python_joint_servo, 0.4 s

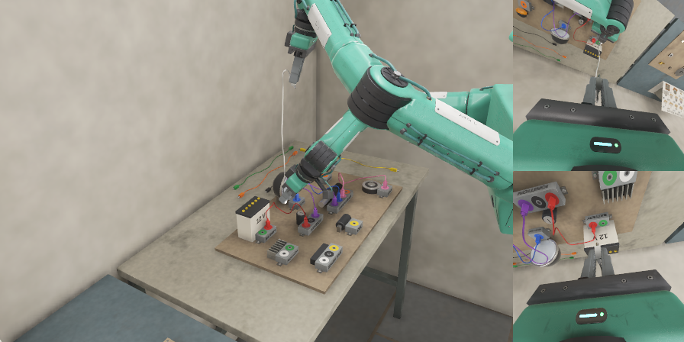R joints 84 13 -92 88 -132 89 -86, 700 -6 1035, 56 -18 -81, 30 95 0, 11. L joints 118 7 -81 62 97 -105 55, 662 -5 1415, 26 0 -97, 3 100 0, 11. Torso joints 712. Base. Camera 395 1131 1740, 29 -84 -46, -95 -30 -6
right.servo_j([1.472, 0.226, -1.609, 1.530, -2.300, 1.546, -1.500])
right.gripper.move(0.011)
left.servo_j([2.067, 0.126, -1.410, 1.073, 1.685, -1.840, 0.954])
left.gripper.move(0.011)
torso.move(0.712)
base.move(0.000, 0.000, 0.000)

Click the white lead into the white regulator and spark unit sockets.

right.servo_j([1.485, 0.230, -1.613, 1.569, -2.302, 1.471, -1.595])
right.gripper.move(0.000)
left.servo_j([2.005, 0.230, -1.416, 1.205, 1.634, -1.773, 0.928])
left.gripper.move(0.000)
base.move(0.000, 0.000, 0.001)
